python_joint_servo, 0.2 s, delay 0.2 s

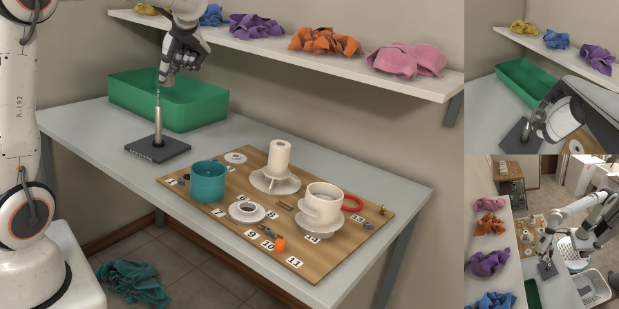R joints -23 4 95 18 58 -35, 544 362 248, -21 31 -93, 82 58 1, 20, tips 21 38 176, 22 95 178, 9 64 89, -14 61 80, -31 59 72. Torso joints 373. Base. Camera 19 -666 572, 54 71 -44, 82 -57 8
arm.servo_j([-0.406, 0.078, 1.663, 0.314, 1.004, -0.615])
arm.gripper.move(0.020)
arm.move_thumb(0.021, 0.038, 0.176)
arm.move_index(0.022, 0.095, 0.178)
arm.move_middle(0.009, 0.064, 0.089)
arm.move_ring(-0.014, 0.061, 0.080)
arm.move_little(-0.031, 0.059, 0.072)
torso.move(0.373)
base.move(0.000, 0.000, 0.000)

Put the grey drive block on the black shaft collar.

arm.servo_j([-0.451, 0.043, 1.709, 0.309, 0.971, -0.573])
arm.gripper.move(0.005)
arm.move_thumb(0.022, 0.054, 0.172)
arm.move_index(0.024, 0.079, 0.174)
arm.move_ring(-0.014, 0.061, 0.079)
